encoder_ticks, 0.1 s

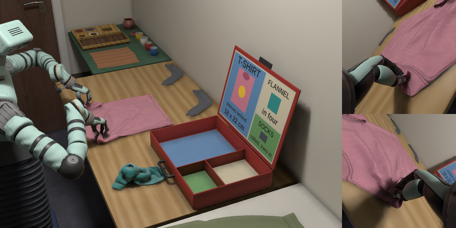R joints 52 61 -36 140 73 -106 92, 466 -159 810, 5 0 -100, 96 27 5, 0, tips 10 34 104, 18 40 104, 3 44 105. L joints 66 67 -52 140 70 -97 98, 469 144 811, 6 0 -100, -96 28 -6, 0, tips 13 -34 104, 17 -46 105, 4 -43 104. Torso joints 122. Base. Camera 138 -1792 1882, 32 80 -51, 92 -38 -2
2642,2747,1641,3642,2881,846,3096,0,10,34,104,18,40,104,3,44,105,2796,2812,1460,3639,2847,947,3162,0,13,-34,104,17,-46,105,4,-43,104,122,0,0,2048

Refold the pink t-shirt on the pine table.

2641,2746,1640,3644,2880,845,3097,0,13,32,102,18,51,105,4,55,105,2796,2812,1460,3639,2847,947,3162,0,13,-31,102,17,-52,104,4,-56,104,122,0,0,2048
